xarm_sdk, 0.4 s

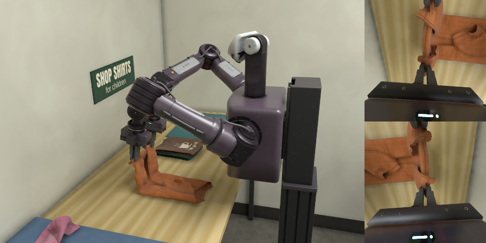R 501 -92 936, 17 0 -99, 99 -4 17, 7. L 509 48 936, 17 -1 -99, -98 6 -17, 7. Base. Camera -88 1159 1539, 31 -89 -35, -95 -32 -4
right.set_servo_cartesian([501.2, -92.4, 936.4, 170.4, -0.2, 87.4])
right.set_gripper_position(54)
left.set_servo_cartesian([509.3, 48.1, 936.0, -170.3, -0.1, -93.3])
left.set_gripper_position(52)
base.move(0.0, 0.0, 0.0)

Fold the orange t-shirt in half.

right.set_servo_cartesian([495.4, -92.0, 937.6, 170.4, -0.3, 87.4])
right.set_gripper_position(36)
left.set_servo_cartesian([504.2, 49.1, 937.2, -170.3, 0.1, -93.3])
left.set_gripper_position(35)
base.move(-0.2, 0.0, 0.0)
